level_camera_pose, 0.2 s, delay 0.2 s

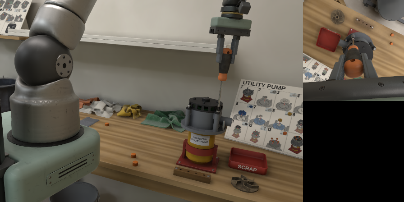R 234 60 804, -1 100 0, -99 -1 -15, 31. Base. Camera 448, 2 25 97, 100 -7 0
R558515451499600500401499485031 B500500500

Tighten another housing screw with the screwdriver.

R558515451499600500429499570022
